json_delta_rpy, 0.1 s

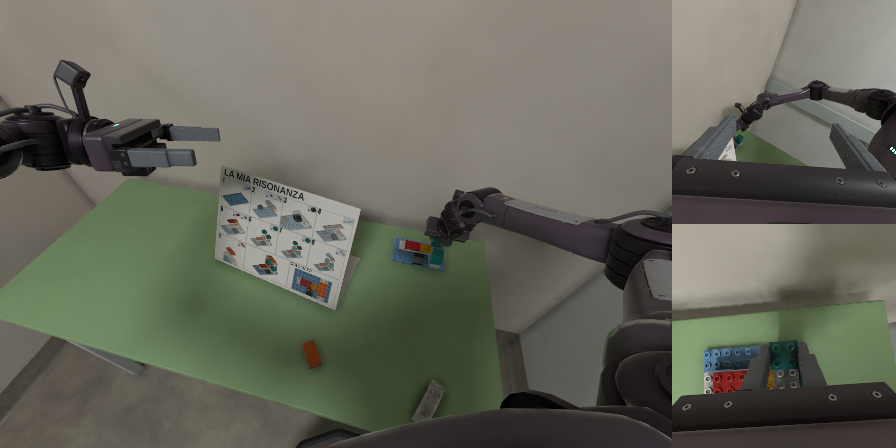R 580 -484 66, 40 -24 -88, -51 -86 0, 30. L 536 69 517, -21 -98 -7, -94 18 30, 110. Base. Head -16 48. Camera 131 -22 751, 64 -18 -75, -28 -96 0

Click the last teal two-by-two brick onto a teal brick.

{"right": {"grip": 0.41}}
